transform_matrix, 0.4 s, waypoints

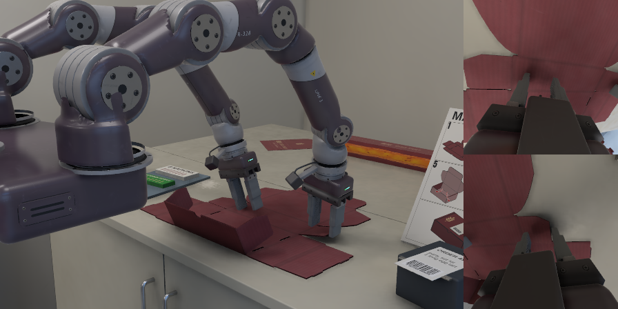R 578 -160 33, 13 16 -98, 3 -99 -16, 45. L 575 70 22, 14 -23 -96, 2 -97 24, 45. Base. Camera -344 -918 486, 64 73 -25, 75 -66 -1
right matrix: 0.991 0.032 0.133 0.578 0.010 -0.987 0.163 -0.160 0.137 -0.160 -0.978 0.033; gripper: 0.045
left matrix: 0.989 0.021 0.143 0.575 0.055 -0.971 -0.234 0.070 0.134 0.239 -0.962 0.022; gripper: 0.045
base: 0.000 0.000 0.000

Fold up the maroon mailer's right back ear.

right matrix: 0.992 0.024 0.127 0.579 -0.018 -0.946 0.323 -0.157 0.128 -0.322 -0.938 0.027
left matrix: 0.990 0.021 0.140 0.573 0.056 -0.966 -0.252 0.068 0.130 0.257 -0.958 0.011
